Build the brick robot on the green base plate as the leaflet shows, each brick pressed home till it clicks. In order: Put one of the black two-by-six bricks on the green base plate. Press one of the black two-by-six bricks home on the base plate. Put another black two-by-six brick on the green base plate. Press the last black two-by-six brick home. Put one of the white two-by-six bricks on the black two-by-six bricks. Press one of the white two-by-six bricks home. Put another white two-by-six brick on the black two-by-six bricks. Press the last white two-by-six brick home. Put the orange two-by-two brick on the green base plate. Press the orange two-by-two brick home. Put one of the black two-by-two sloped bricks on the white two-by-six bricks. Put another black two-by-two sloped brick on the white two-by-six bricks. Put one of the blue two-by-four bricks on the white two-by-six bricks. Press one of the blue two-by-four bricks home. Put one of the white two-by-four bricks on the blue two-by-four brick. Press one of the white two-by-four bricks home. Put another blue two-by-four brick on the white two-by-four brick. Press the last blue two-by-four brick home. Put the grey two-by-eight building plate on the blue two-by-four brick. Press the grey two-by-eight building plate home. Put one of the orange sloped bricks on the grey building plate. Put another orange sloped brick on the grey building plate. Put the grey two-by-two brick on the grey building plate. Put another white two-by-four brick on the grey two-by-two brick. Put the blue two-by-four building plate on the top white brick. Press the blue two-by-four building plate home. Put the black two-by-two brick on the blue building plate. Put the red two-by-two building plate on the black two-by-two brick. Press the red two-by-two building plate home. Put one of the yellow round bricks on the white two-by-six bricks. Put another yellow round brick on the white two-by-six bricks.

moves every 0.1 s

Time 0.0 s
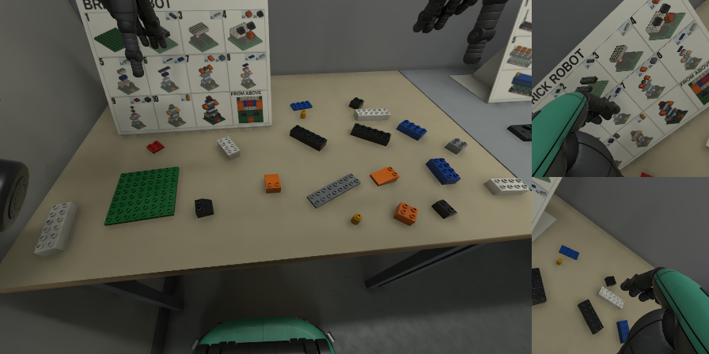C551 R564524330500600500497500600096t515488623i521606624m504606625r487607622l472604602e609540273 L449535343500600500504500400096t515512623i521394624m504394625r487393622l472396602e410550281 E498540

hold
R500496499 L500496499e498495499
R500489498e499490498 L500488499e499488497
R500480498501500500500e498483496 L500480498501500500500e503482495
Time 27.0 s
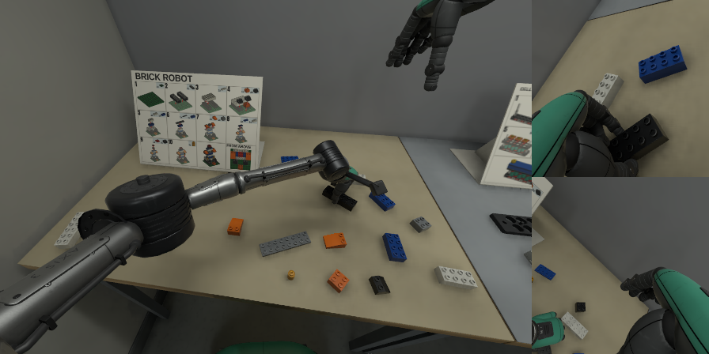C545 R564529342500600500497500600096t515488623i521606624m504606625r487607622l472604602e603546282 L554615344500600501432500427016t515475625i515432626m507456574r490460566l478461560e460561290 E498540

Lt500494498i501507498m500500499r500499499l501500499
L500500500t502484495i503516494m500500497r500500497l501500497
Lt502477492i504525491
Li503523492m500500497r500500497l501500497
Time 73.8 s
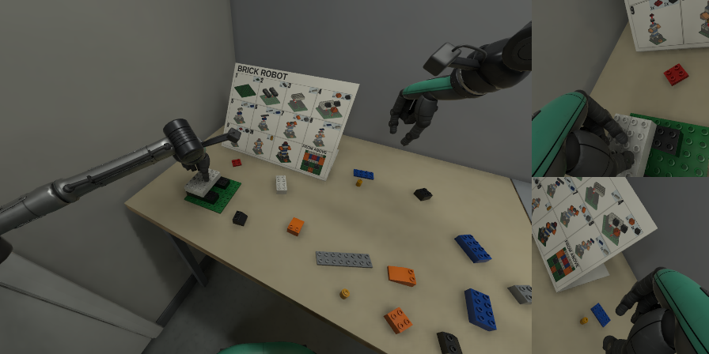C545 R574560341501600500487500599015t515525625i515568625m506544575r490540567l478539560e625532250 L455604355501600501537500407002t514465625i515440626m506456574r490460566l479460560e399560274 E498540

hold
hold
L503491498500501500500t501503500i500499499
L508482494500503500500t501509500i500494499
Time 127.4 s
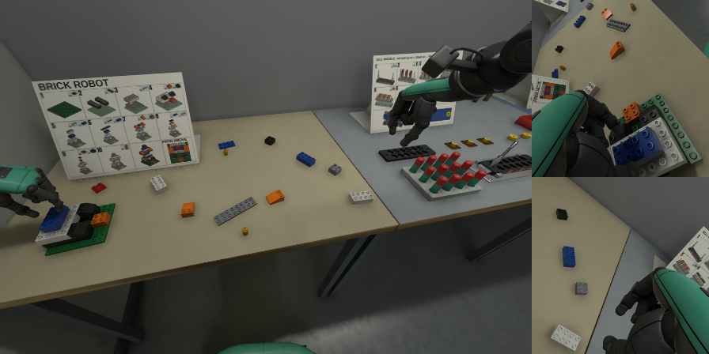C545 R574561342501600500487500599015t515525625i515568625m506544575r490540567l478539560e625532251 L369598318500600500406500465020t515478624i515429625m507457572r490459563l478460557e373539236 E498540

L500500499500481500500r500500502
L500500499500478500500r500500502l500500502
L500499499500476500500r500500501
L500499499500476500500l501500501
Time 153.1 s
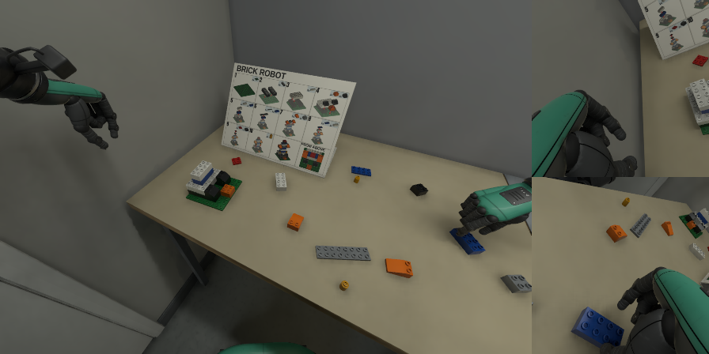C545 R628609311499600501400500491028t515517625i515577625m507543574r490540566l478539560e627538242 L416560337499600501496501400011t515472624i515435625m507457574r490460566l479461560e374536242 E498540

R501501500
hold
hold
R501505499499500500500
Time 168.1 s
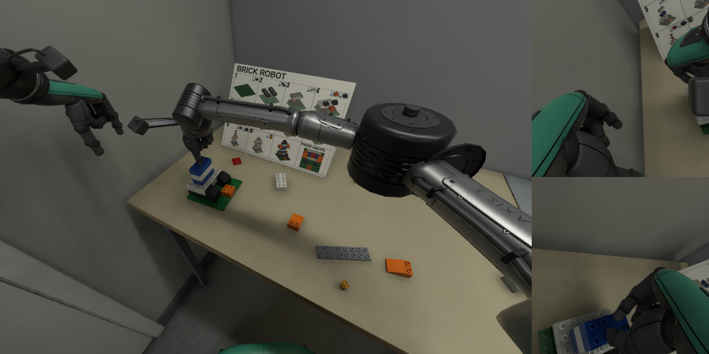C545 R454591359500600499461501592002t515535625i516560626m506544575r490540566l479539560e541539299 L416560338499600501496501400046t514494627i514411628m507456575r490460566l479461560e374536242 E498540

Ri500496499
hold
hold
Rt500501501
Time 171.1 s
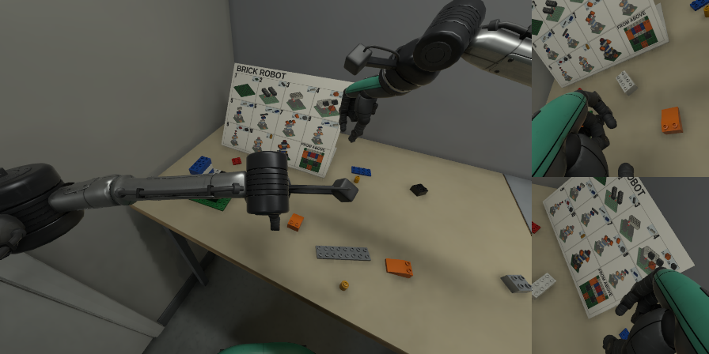C545 R550561346500600500482500598015t515526624i515568626m506544575r490540566l479539560e617530267 L508593314499600500495500400028t516483606i516423608m506456574r490460566l479461559e422556289 E498540

R548492494500503499500 L546520487e546509508
R544495494500503500500 L546521488e545510504
R537501495 L546521488e545511501
R529506497500502500500 L544522488e543511498
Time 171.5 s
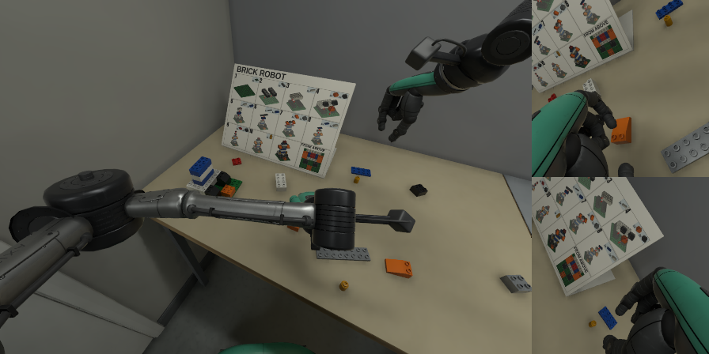C545 R570559343500600500486500599015t515526624i515568626m506544575r490540566l479539560e624531254 L528602309499600500495500400028t516483606i516423608m506456574r490460566l479461559e442561292 E498540

R516504499 L540522489500500499500e539510495
L536521491e535508493
L529521492
L521519494e520512490
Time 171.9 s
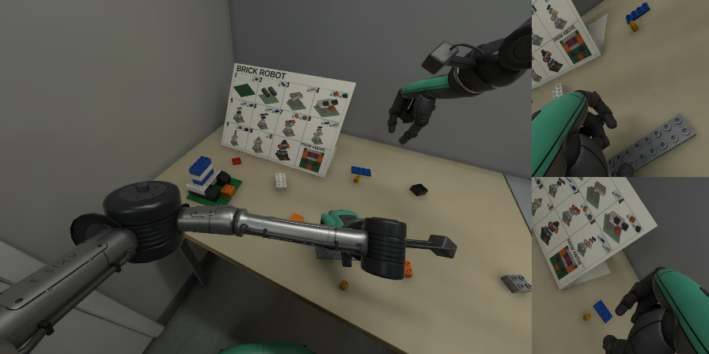C545 R574560343500600500487500599015t515526624i515568626m506544575r490540566l479539560e625531252 L543611305499600500495500400028t516483606i516423608m506456574r490460566l479461559e458564289 E498540

L511511497e509510493
R500500499 Le501504497
hold
hold
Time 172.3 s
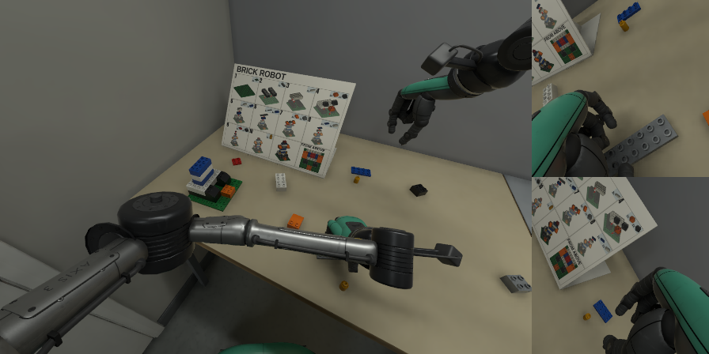C545 R574560343500600500487500599015t515526624i515568626m506544575r490540566l479539560e625531251 L547615304500600500495500400028t516483606i516423608m506456574r490460566l479461559e461567287 E498540

L497509501e496510496
L495517501e493519492
L496518500e494518491
L499514500e497513493
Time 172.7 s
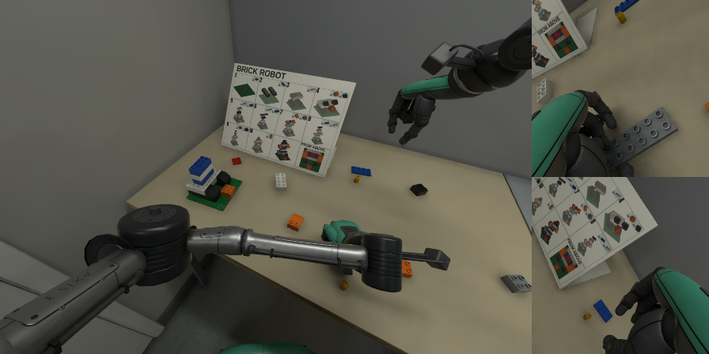C545 R574560343500600500487500599015t515526624i515568626m506544575r490540566l479539560e625531251 L546620304500600500495500400028t516483606i516423608m506456574r490460566l479461559e459573284 E498540

L500508499e499507496
R500500500 Le499502498
hold
hold
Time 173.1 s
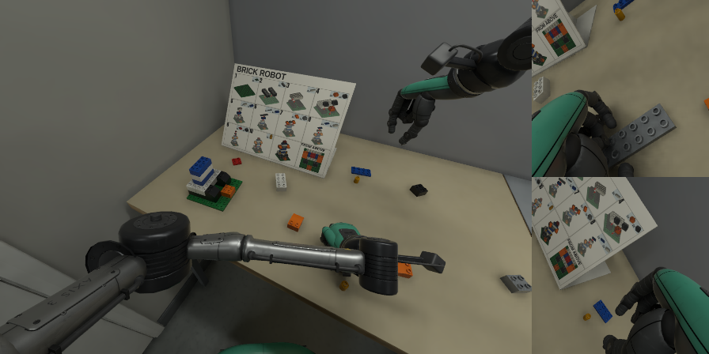C545 R574560343500600500487500599015t515526624i515568626m506544575r490540566l479539560e625531252 L546622304500600501495501400028t516483606i516423607m506456574r490460566l479461559e459574283 E498540

L500502499499500500500t501497500i500502501
Lt501492500i501508501
Lt501488500i501511501
L500500499t501490500i501512501
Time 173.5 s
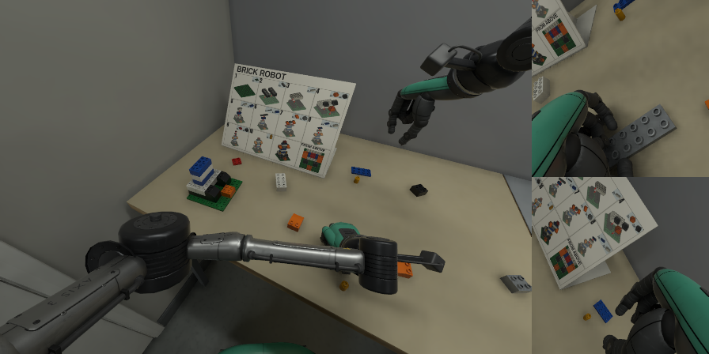C545 R574561343500600500487500599015t515526624i515568626m506544575r490540566l479539560e625531252 L546622304500600500496500400018t517476607i517428607m506456574r490460566l479461559e459574283 E498540

L500498499i501510501
L500496499t499505499i500501499
L500491499t500501498i501504497m500500498r500500498l500500498
L496482500500501500500t500496497i501507495m500500497r500500497
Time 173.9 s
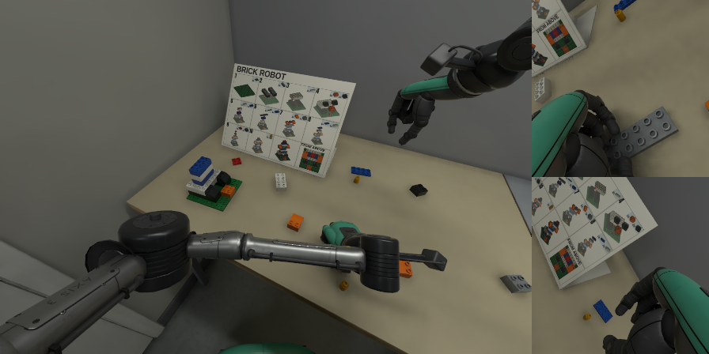C545 R574561343500600500487500599015t515526624i515568626m506544575r490540566l479539560e625531252 L546620304500600500495500400016t516476606i517433607m506456574r490460565l479461559e459574284 E498540

L490476501500502500500t501491497i502510496m500500497r500500497l501500497
L476476504500504500500t501491498i501509498m500500497r500500497l501499497
L503506499500499500500t500499501i499499503m500500503r500500503l500500503
L516517497500497500500t500500503
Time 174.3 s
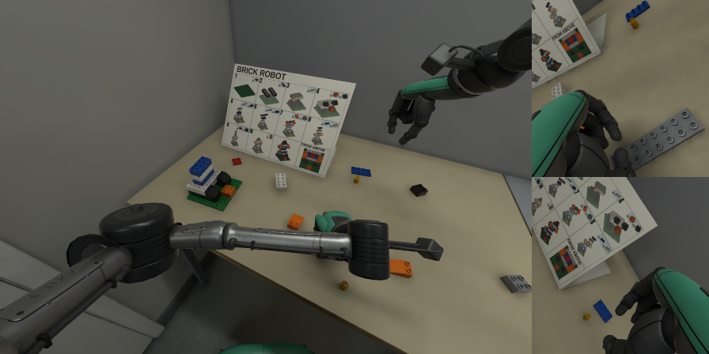C545 R574560343500600500487500599015t515526624i515568626m506544575r490540566l479539560e625531251 L543615305501600500494500400003t517467604i519442605m506457571r490460563l479461556e456573285 E498540

Lt500502502i499497503
Lt500499499i500503499m500499500r500499500l500500499
Lt501494497i502508497m500500497r500500497l501500497
L500498500t500504500i499495500m500500501r500500501l501500500
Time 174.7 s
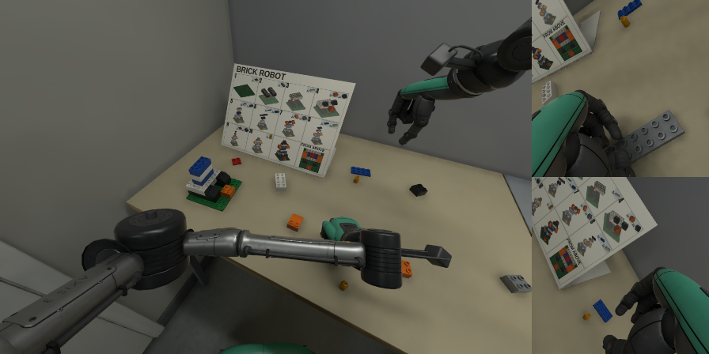C545 R574561343500600500487500599015t515526624i515568626m506544575r490540566l479539560e625531252 L545617304500600500495500400003t517467605i519442606m506456573r490460565l479461558e457574284 E498540

L502494499500502500500t499511501i498486501r500500501l500500501
L504491499500503500500t498514503i497481502m500500502
Lt498510502
L501498500t498506500
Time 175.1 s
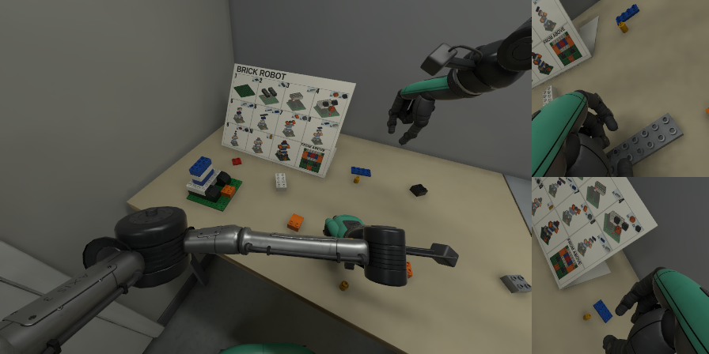C545 R574561343500600500487500599015t515526624i515568626m506544575r490540566l479539560e625531252 L546614304500600500492500400023t516479607i516425608m506457574r490460566l479461559e458573284 E498540

hold
Lt501502499
L500503500t501501500
L500512499
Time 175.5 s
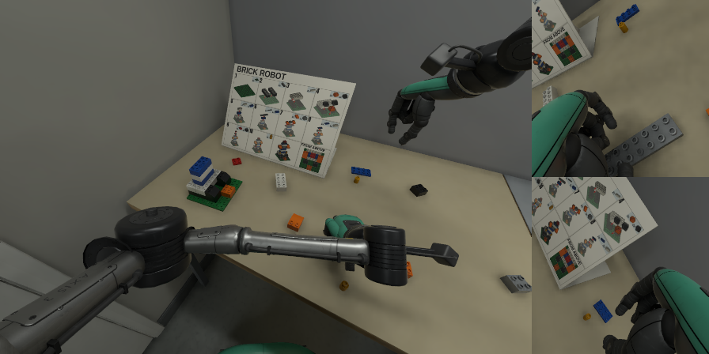C545 R574560343500600500487500599015t515526624i515568626m506544575r490540566l479539560e625531252 L546615304500600500492500400027t516482606i516424608m506456574r490460566l479461559e458573284 E498540

L500519499e499503498
L500518500
L500513500
L500508499
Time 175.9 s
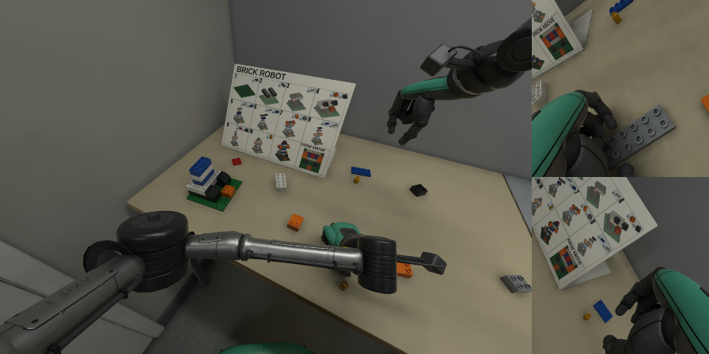C545 R574561343500600500487500599015t515526624i515568626m506544575r490540566l479539560e625531252 L546622304500600500492500400027t516483606i516424608m506456574r490460566l479461559e458575283 E498540

hold
hold
Lt500499500i500501501
Lt501493500i501506501
Lt501488500i501512501
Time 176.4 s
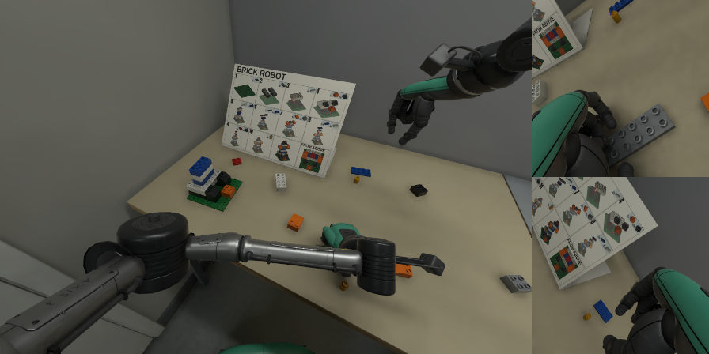C545 R574561343500600500487500599015t515526624i515568626m506544575r490540566l479539560e625531252 L546622304500600501492501400026t516481607i516424607m506456574r490460566l479461559e458575283 E498540

hold
Lt501493500i501511500
Lt500503499i500501499
Lt500501498i501505497m500500497r500500498l500499498
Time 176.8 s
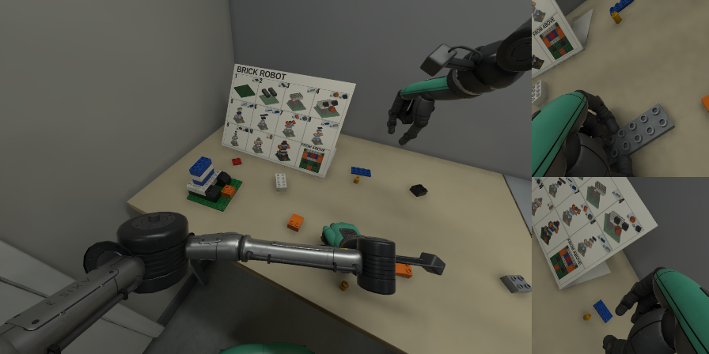C545 R574561343500600500487500599015t515526624i515568626m506544575r490540566l479539560e625531252 L546622304500600501492501400015t517474607i517432608m506456574r490460566l479461559e458575283 E498540

Lt500496497i502508496r500500497l501500497
Lt500494498m500500497l501499497
Lt501491498i502510498m500500497r500500497l501499498
Li501511497m500500497r500500497l500500498
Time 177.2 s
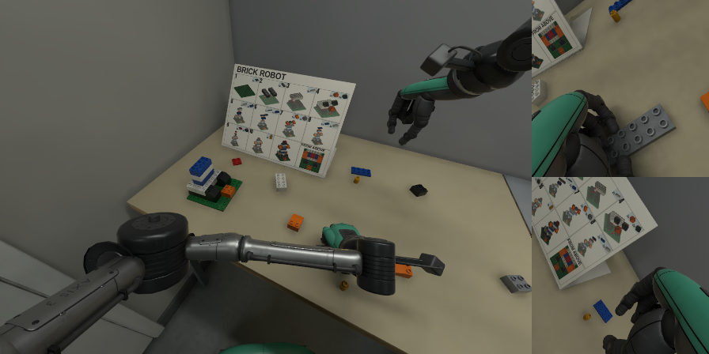C545 R574561343500600500487500599015t515526624i515568626m506544575r490540566l479539560e625531252 L546622304500600500492500400015t517475606i518433607m506456571r490460563l479460556e458575283 E498540

Lt501491497m500500497l500500498
Lm500500497r500500497l500500498
hold
Lm500500497r500499497l500499498
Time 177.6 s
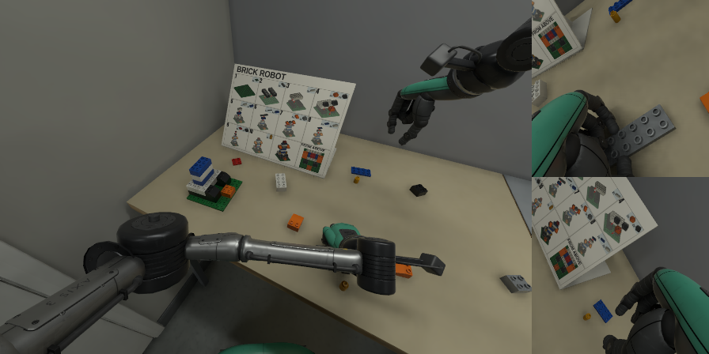C545 R574561343500600500487500599015t515526624i515568626m506544575r490540566l479539560e625531252 L546622304500600500492500400015t517475607i517433607m506456567r491460559l479460553e458575283 E498540

hold
Lm500500497l500499498
L500500500m500499498r499499499
L500499500
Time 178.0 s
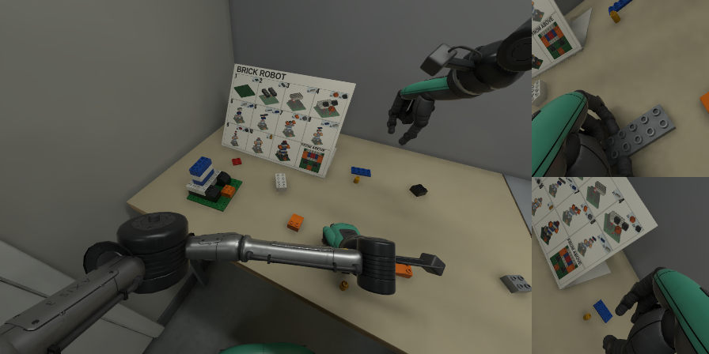C545 R574561343500600500487500599015t515526624i515568626m506544575r490540566l479539560e625531252 L546622304500600500492500400016t517475607i517433608m506456563r490459557l478459551e458575283 E498540

L500495500
L499491500m500499499r500499499
L496484500
L492477501500501500500
